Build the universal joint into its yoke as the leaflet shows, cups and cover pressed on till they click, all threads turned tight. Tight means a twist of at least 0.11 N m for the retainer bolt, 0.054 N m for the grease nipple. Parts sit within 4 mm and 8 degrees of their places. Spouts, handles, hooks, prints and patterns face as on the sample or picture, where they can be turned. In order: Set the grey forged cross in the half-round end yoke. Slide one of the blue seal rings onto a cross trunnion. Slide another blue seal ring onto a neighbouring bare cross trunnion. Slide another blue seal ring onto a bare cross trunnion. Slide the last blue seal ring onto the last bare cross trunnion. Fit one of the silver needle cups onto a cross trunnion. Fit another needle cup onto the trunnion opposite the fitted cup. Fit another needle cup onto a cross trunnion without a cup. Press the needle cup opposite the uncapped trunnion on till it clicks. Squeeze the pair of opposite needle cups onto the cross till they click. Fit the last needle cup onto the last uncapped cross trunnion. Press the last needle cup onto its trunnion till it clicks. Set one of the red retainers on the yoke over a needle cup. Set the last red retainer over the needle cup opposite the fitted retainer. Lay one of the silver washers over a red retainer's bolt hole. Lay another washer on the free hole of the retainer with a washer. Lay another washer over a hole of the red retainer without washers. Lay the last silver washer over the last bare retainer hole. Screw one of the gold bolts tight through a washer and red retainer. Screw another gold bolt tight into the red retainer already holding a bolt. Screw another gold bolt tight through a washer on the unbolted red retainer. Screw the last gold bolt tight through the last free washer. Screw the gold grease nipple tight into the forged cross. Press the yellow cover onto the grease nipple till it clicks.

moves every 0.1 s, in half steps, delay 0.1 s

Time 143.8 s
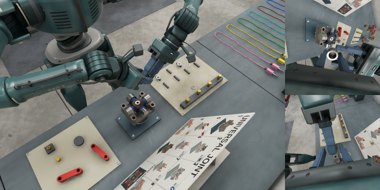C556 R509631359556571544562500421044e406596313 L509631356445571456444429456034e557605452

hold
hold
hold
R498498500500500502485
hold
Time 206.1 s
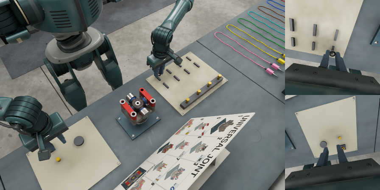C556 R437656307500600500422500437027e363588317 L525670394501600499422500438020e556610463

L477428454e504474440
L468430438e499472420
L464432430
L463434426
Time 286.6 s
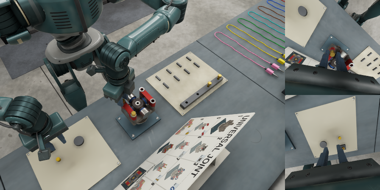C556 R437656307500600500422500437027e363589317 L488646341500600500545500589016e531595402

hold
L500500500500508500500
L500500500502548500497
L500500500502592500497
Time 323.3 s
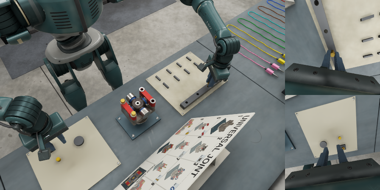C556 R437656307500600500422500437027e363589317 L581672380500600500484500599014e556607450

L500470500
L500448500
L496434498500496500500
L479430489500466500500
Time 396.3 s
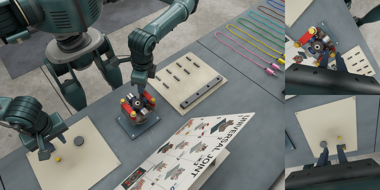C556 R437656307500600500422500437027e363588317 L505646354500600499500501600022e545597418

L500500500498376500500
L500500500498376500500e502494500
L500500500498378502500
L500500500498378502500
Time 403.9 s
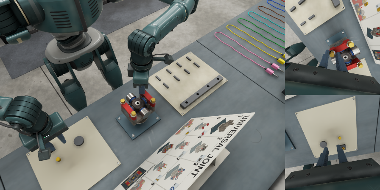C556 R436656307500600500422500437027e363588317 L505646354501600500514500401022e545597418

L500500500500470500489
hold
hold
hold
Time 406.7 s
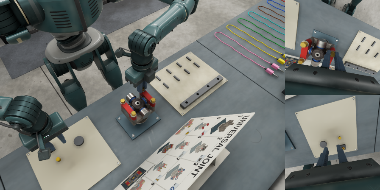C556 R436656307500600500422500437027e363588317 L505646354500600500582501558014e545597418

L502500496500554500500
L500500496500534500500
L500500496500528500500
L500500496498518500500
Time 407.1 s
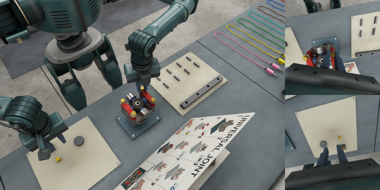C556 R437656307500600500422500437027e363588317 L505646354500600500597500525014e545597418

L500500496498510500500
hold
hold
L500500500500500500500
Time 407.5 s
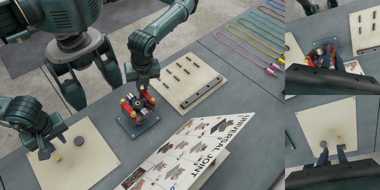C556 R437656307500600500422500437027e363588317 L505646354500600500598500519014e545597418

hold
hold
hold
L500500498500500500510
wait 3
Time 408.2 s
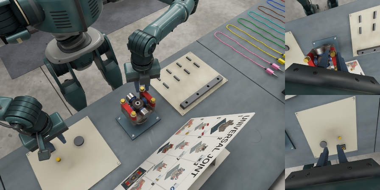C556 R437656307500600500422500437027e363588317 L505646354500600500598500520024e545597418

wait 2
R500490500
R498482500500496500497
R484488505500478500500
R469504508500454500500
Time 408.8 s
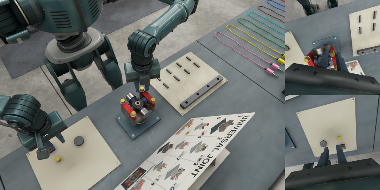C556 R435654307500600500426500433024e361587318 L505646354500600500598500519024e545597418

R459528509500436500500
R457544509500426502500
R455554511500422502500
R457554511500422500500e465514518
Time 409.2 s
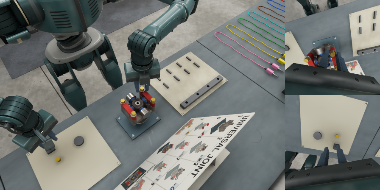C556 R427661309500600500467500406024e354592321 L505646354500600500598500519024e545597418

R461548510500430500500
R467538508498440500500
R476526506500458502500
R482514505500474502500
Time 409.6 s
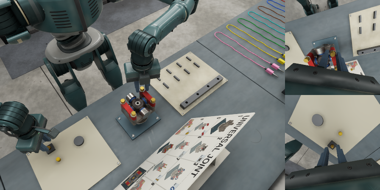C556 R420670311500600500509500400024e348594324 L505646354500600500598500519024e545597418

R492504501500488500500
hold
hold
hold
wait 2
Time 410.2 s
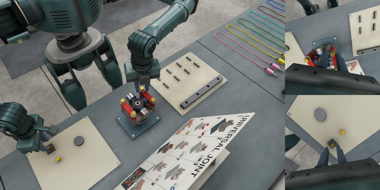C556 R419670311500600500515500401024e347594324 L505646354500600500598500520024e545597418

hold
R500512500
R498524500
R498532502500502500500
R500532502
R500528500
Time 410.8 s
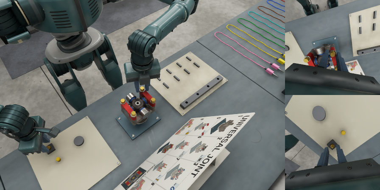C556 R419675311500600500514500401024e349596324 L505646354500600500598500519024e545597418

R500524500
R500514500
hold
hold
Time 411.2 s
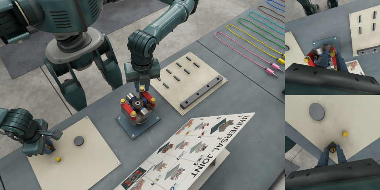C556 R419679311500600500514500401024e349596323 L505646354500600500598500519024e545597418

R500500500500500500484
hold
hold
hold
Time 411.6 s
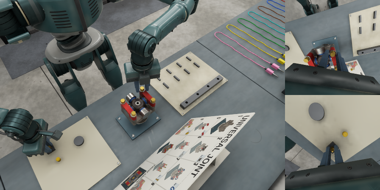C556 R419679311500600500514500401012e349596323 L505646354500600500598500519024e545597418

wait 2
R500486500 L500488500500502500500
R500470500 L504474502
R500448500 L521466519500494498500
R506436502500496500500 L544470539500486498500
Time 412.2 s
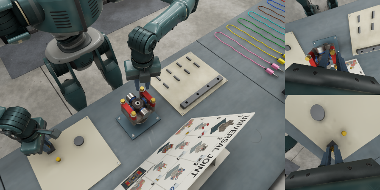C556 R419673311500600500514500401012e348595324 L507642355500600500598500520024e546595419

R531434512500478500500 L565488558500480500500
R561442524500456500500e546472475 L574508569500478500500
R580446529500442502500 L578524571500478500500
R588448532500436502500 L576532571500478500500
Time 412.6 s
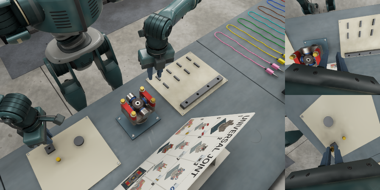C556 R429661315500600500539500408012e355590320 L521642368501600499594500534024e553596436

R590450534500436500500 L574536569500478500500
R590450534500436498500 L574536569502478500500
R590452534500436500500 L574538569502478500500
R592454534500436500500e593466486 L572536569500478500500
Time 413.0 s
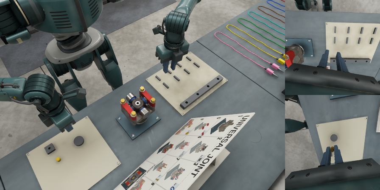C556 R447650322500600500576500436012e373585315 L536650383501600500587500549024e557600455

R594458536500436500500 L568534564500480500500
R594460536500436500500 L561526556500482500500
R594464536500436500500 L546516541500486500500
R596468536500436498500 L528508526500492500500
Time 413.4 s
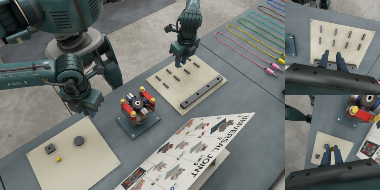C556 R467642330499600500597500477012e393580314 L549656395500600500580500560024e557601469

R596476536500436498500e597490514 L513502513
R598484536500436500500e599492520
R598496536500434500500e599500526
R596508536500436500500
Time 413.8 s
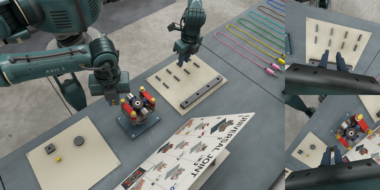C556 R487638337499600500597501523012e414578318 L551656396500600500579500561024e556601471

R584524531500442498500
R569534524500452498500
R539536512500470498500
R514528505
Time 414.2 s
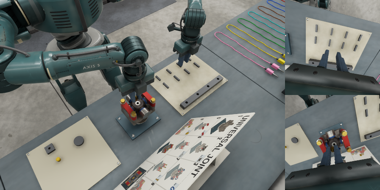C556 R501644343500600500584500554012e428584323 L551656396500600500579500561024e557601471

R500514500
R498504498
hold
hold
hold
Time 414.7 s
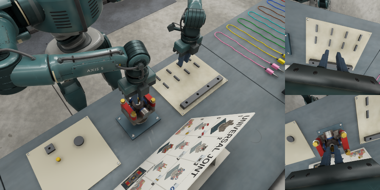C556 R501646343500600500584499555012e428585323 L551656396501600500579500561024e557601471

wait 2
R498502500498500500500
R498506502496500498500
R498510502494500498500
R498512500
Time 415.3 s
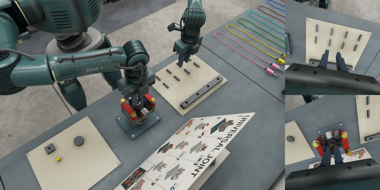C556 R501647343501600498584500555012e428585323 L551656396500600500579500561024e557601471

R500512500
R500512500
R500512500
R500510500
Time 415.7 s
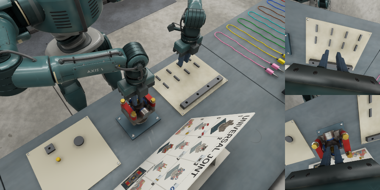C556 R501649343502600497584500555012e428586323 L551656396500600500579500561024e557601471

R500500500
hold
hold
hold
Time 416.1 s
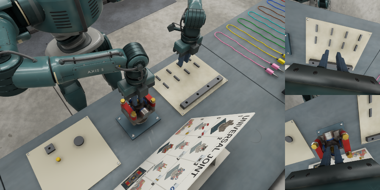C556 R501649343502600497584500555012e428586323 L551656396500600500579500561024e557601471

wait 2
R500500500502500502500
R500500500504500502500
R500500500504500502500
hold
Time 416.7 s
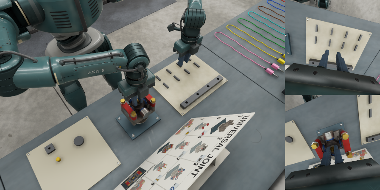C556 R501649343500600499584500555012e428586323 L551656396500600500579500561024e557601471

hold
hold
R500502500500506500500
R500502500500544500500
R500502500500588500500e502494502
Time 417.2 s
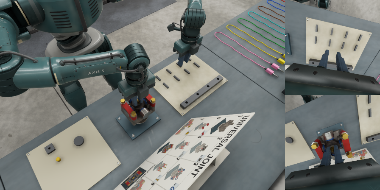C556 R501649343500600499589500545012e428586323 L551656396501600500579500561024e557601471

R500502500500610500500
R500502500500614500500e504488504
R500502500500614500500
R500502500500614500500
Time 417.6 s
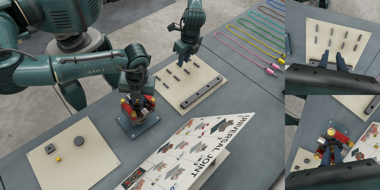C556 R501649343500600499594500467012e429584323 L551656396501600500579500561024e557601471

R500502500500614500500e504490504
R500502500500614500500
R500502500500614500500e506484506
R500502500502614500500
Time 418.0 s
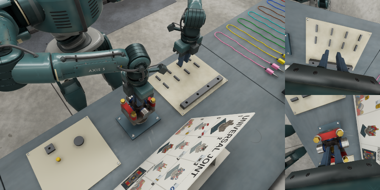C556 R501649343499600499541500409012e429582324 L551656396501600500579500561024e557601471

R500502500502614500500
R500502500500614500500e502488504
R500502500500614500500
R500502500500614500500e504484506
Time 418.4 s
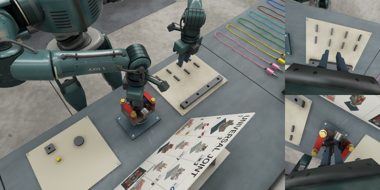C556 R501649343499600500462499408012e430580325 L551656396501600500579500561024e557601471

R500502500500616500500
R500500500500616500500
R500500500500614500500e502484506
R500500500500614500500
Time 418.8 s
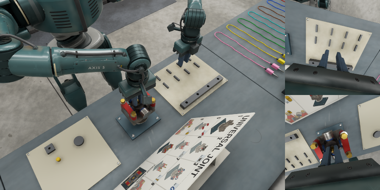C556 R501650343499600501406499465012e430577326 L551656396500600500579500561024e557601471

R500500500500614500500e503476510
R500500500500614500500
R500500500498614500500
R500500500498606500500e503480510
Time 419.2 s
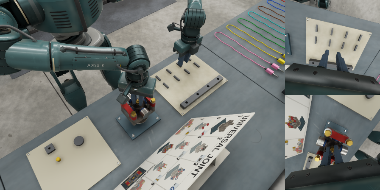C556 R501650343499600501406499535012e430573327 L551656396501600500579500561024e557601471

R500500500500568500500
R500500500500528500500
hold
hold
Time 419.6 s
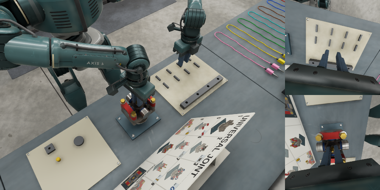C556 R501650343500600500428500570012e430571329 L551656396501600500579500561024e557601471

R502500500500500500510
R502500500500492500508
R502500502500450500500
R500500502500406500500e498512494
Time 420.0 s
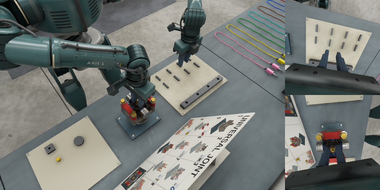C556 R501650343500600500419500559020e431572328 L551656396500600500579500561024e557601471

R498500500498384500500
R498500500498380502500
R500502500500378502500
R500502498500378502500e499522492
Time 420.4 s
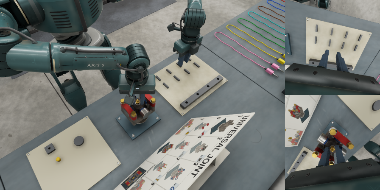C556 R501650343499600500402499479020e430576326 L551656396501600500579500561024e557601471

R500500498500378500500
R500500500500378500500e500512496
R500500500500378500500
R500500500500376502500
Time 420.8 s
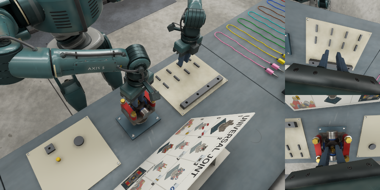C556 R501650343499600500453500412020e429579325 L551656396500600500579500561024e557601471

R500500500500378502500e498514496
R500500500500378502500
R500500500500378500500e500508498
R500502498500378500500
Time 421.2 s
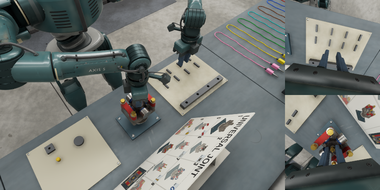C556 R501650343499600500538500407020e429582324 L551656396500600500579500561024e557601471

R500500500500378500500
R500500500500378500500e500508498
R500500500500378500500
R500500500500378500500
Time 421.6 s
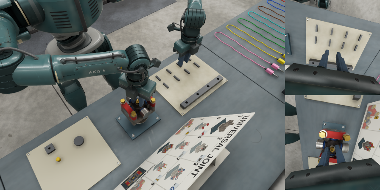C556 R501650343499600500595500469020e429584323 L551656396500600500579500561024e557601471

R500500500500378502500
R500500500498378502500e502506500
R500500500500378500500
R500500500500376500500
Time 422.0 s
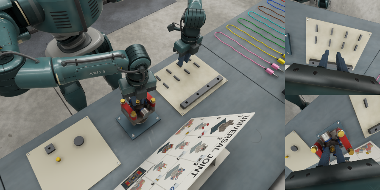C556 R501650343499600500585501553020e429587323 L551656396501600500579500561024e557601471

R498502500500378500500e500508498
R500500500500386500500
R500500500500426500500
R500500500500470500490
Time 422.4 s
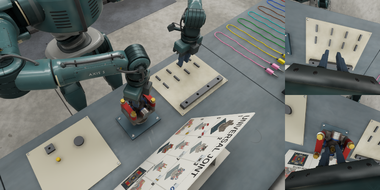C556 R501650343500600500526500597020e428589323 L551656396501600500579500561024e557601471

hold
hold
hold
R500500500500508500500
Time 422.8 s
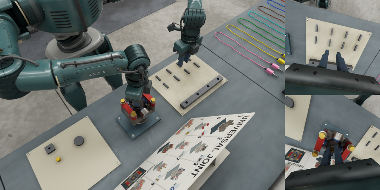C556 R501650343500600500524500597012e428589323 L551656396500600500579500561024e557601471

R500500500500548500497e502492502
R500500500500594500500
R500500500500618500500
R500500500500622500500e502492502
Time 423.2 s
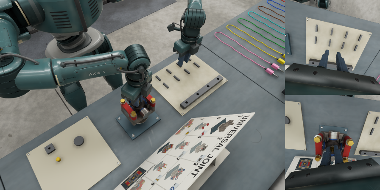C556 R501650343500600500571500571012e429588323 L551656396501600500579500561024e557601471

R500500500500622500500
R500500500500622500500e500488502
R500500500500622500500
R500500500498622500500e502484504
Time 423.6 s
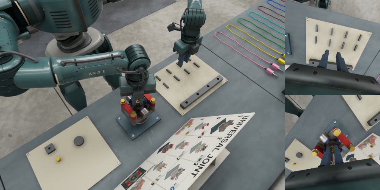C556 R501650343500600500600500491012e429586323 L551656396501600500579500561024e557601471

R500500500498622500500
R500500500500622500500e502486504
R500500500500622500500
R500500500500622500500e502486504
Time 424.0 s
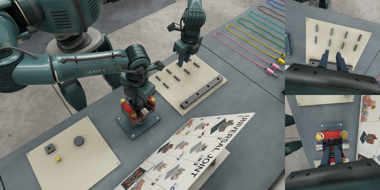C556 R501650343499600500558500418012e429583324 L551656396501600500579500561024e557601471

R500500500500622500500
R500500500500624500500e500484504
R500500500500624500500
R500500500500622500500
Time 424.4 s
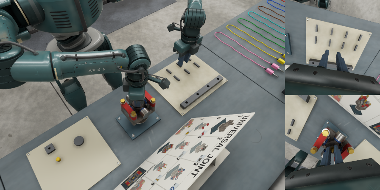C556 R501650343499600500474500403012e429580325 L551656396501600500579500561024e557601471

R500500500500622500500e502484506
R500500500500622500500
R500500500500622498500e502480506
R502500500500622498500
